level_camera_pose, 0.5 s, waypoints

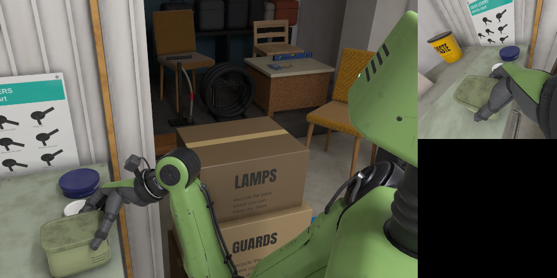R -230 467 540, -57 67 -47, -54 13 83, 82, tips 16 -3 125, 21 93 126, 4 94 126, -13 91 122. Camera 1483, 0 45 89, 100 0 0
R442617385443567453446513583082t500500500i500500500m500500500r500500500

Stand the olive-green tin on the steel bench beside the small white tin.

R442617385443568453446512583092t500494499i500505500m500506500r500506500
